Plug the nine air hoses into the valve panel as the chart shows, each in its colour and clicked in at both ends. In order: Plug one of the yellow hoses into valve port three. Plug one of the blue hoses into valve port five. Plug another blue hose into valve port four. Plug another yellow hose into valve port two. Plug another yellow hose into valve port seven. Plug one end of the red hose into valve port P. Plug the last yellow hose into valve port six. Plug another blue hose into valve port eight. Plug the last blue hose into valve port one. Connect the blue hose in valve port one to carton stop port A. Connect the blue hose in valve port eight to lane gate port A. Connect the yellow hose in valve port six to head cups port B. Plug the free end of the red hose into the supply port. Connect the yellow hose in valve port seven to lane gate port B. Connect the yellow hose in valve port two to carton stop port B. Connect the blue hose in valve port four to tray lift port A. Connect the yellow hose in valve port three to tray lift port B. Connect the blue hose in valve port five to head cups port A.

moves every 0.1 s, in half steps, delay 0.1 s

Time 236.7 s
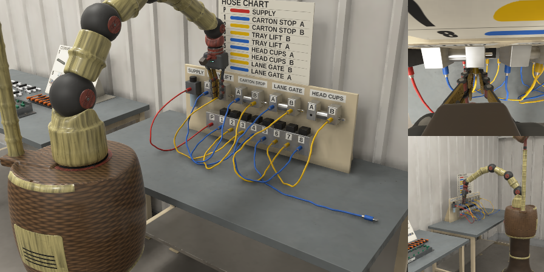C522 R513642711506600508579500439013e456526628

R497492496
hold
hold
R497492496502500498512
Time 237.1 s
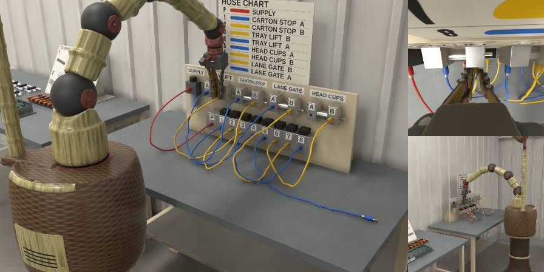C522 R513642711506599508579501439013e456525627

hold
hold
R497492496500500500500
hold
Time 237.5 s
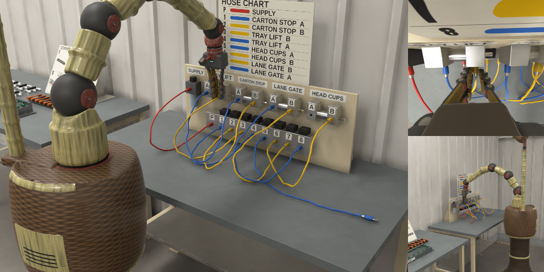C522 R513641711507599509579500439019e455524627

hold
R495490493
R485472480
R483460454
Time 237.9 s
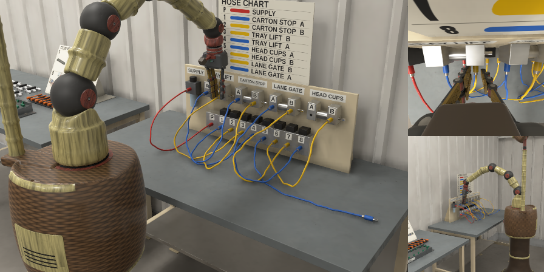C522 R512641711506599508579500439025e455524627

R489460421500502500500
R512472397500508500500
R540486392500516502500
R562496395498522502500
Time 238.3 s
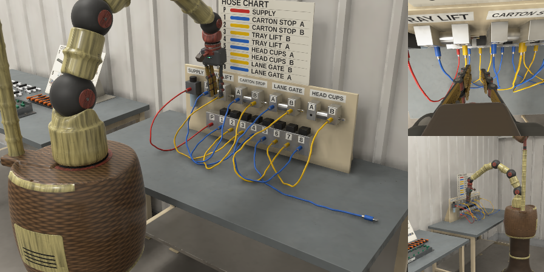C522 R512634695507599509577500436025e452514617

R573504399498526502500
R576502403498528500500
R573500401498528498500
R573500401498528498500
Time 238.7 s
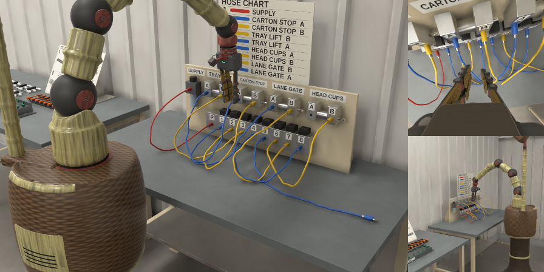C522 R527635675507599508565501424025e457512607

R573502401498528498500
R576502405498528500500
R576504405498528500500
R576504407500528498500
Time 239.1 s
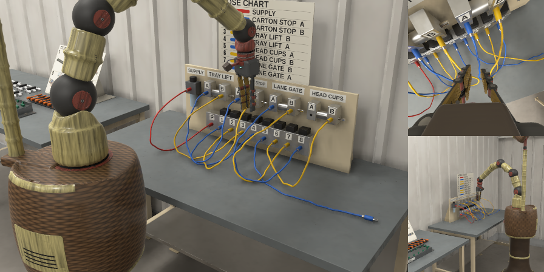C522 R542636656508600506549501413025e463512600

R574506405500528498500
R574502405498526498500
R576502405498526498500
R578504407498528498500
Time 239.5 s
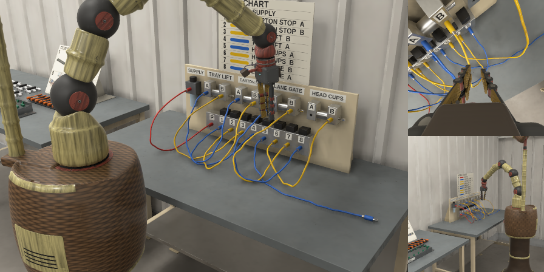C522 R558637637509600504531501405025e471514593

R576506407500528500500
R576504407500528500500
R576504407500528498500
R576502407498528498500
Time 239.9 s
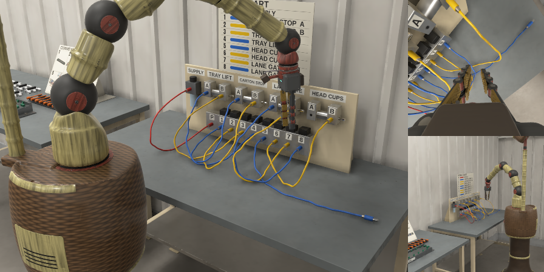C522 R574639619509600502512501401025e480519586

R576502407498528498500
R576504407498528498500
R576508407500528498500
R576510407500528498500
